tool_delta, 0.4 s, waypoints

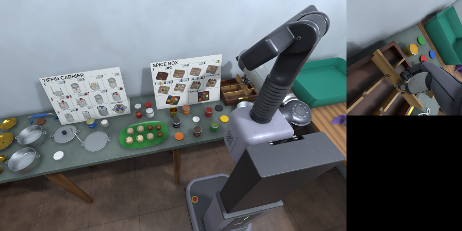R 440 833 927, -36 92 -13, 90 38 21, 1, tips 12 32 105, 19 47 105, 6 46 106, -8 36 46. Base. Camera 916, -2 78 62, 100 2 0

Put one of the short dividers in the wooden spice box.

R500505512500500500499t500513496i499494498m498493497r500500500 B500500500
